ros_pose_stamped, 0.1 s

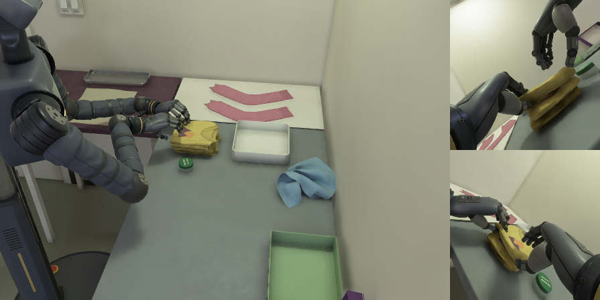R 481 137 90, 54 10 -83, 83 7 55, 41, tips 15 19 125, 21 75 125, 4 75 126, -13 75 121, -27 77 109. L 558 215 65, 58 -63 -51, -27 44 -86, 3, tips 16 -37 125, 22 -55 127, 4 -54 128, -13 -48 122, -28 -49 110. Base. Camera 153 -1204 1042, 30 74 -60, 93 -37 1
right_pose: {position: {x: 0.4815, y: 0.1371, z: 0.0904}, orientation: {x: 0.643, y: 0.709, z: 0.228, w: 0.176}}
right_gripper: {position: 0.0410}
right_thumb: {thumb_x: 0.0151, thumb_y: 0.0187, thumb_z: 0.1246}
right_index: {index_x: 0.0210, index_y: 0.0747, index_z: 0.1249}
right_middle: {middle_x: 0.0043, middle_y: 0.0746, middle_z: 0.1256}
right_ring: {ring_x: -0.0128, ring_y: 0.0748, ring_z: 0.1213}
right_little: {little_x: -0.0274, little_y: 0.0766, little_z: 0.1094}
left_pose: {position: {x: 0.5579, y: 0.2147, z: 0.0651}, orientation: {x: -0.277, y: 0.824, z: -0.451, w: 0.203}}
left_gripper: {position: 0.0029}
left_thumb: {thumb_x: 0.0156, thumb_y: -0.0368, thumb_z: 0.1255}
left_index: {index_x: 0.0225, index_y: -0.0552, index_z: 0.1267}
left_middle: {middle_x: 0.0040, middle_y: -0.0541, middle_z: 0.1277}
left_ring: {ring_x: -0.0129, ring_y: -0.0476, ring_z: 0.1215}
left_little: {little_x: -0.0275, little_y: -0.0489, little_z: 0.1095}
base: {forward: 0.0000, left: 0.0000, turn_left: 0.000}

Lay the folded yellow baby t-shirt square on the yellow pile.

right_pose: {position: {x: 0.4827, y: 0.1363, z: 0.0941}, orientation: {x: 0.652, y: 0.720, z: 0.194, w: 0.137}}
right_gripper: {position: 0.0407}
right_thumb: {thumb_x: 0.0149, thumb_y: 0.0190, thumb_z: 0.1245}
right_index: {index_x: 0.0209, index_y: 0.0747, index_z: 0.1249}
right_middle: {middle_x: 0.0039, middle_y: 0.0742, middle_z: 0.1249}
right_ring: {ring_x: -0.0128, ring_y: 0.0745, ring_z: 0.1211}
right_little: {little_x: -0.0277, little_y: 0.0774, little_z: 0.1089}
left_pose: {position: {x: 0.5579, y: 0.2147, z: 0.0653}, orientation: {x: -0.277, y: 0.824, z: -0.451, w: 0.203}}
left_gripper: {position: 0.0000}
left_thumb: {thumb_x: 0.0170, thumb_y: -0.0567, thumb_z: 0.1186}
left_index: {index_x: 0.0207, index_y: -0.0436, index_z: 0.1225}
left_middle: {middle_x: 0.0046, middle_y: -0.0448, middle_z: 0.1232}
left_ring: {ring_x: -0.0127, ring_y: -0.0472, ring_z: 0.1216}
base: {forward: 0.0001, left: 0.0000, turn_left: 0.000}
